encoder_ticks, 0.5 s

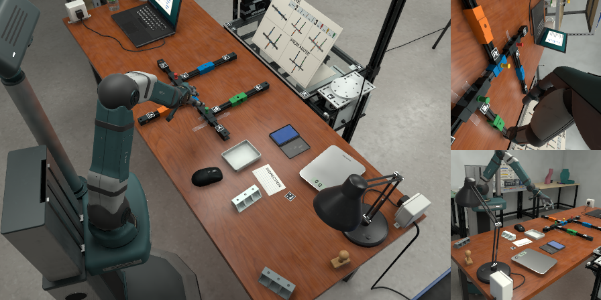R joints -56 25 116 -16 -58, 419 486 171, 69 10 -72, -14 99 0, 28, tips 15 17 124, 15 76 126, 7 43 74. Torso joints 548. Base. Camera 237 -612 1277, 16 59 -79, 97 -25 0
1416,2333,3365,1870,1387,28,15,17,124,15,76,126,7,43,74,548,0,0,2048

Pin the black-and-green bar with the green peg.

done
